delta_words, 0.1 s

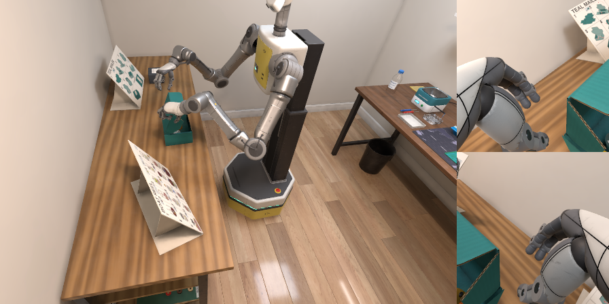R -329 802 1366, -9 92 -38, -73 -32 -60, 45, tips 14 20 134, 26 81 136, 7 81 135, -11 43 71. L -249 801 1070, -25 93 27, 95 29 -14, 46, tips 13 -19 134, 25 -82 136, 7 -82 136, -11 -43 71. Base. Camera 1022, 4 69 72, 100 -6 0

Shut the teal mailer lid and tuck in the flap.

R right 5 down 7 near 12 tipaway 0 open 1t500500500i500500500m500501500r501500500 L left 3 down 8 away 12 tipright 1 close 1t500500500i500500500r500500500 B500500500
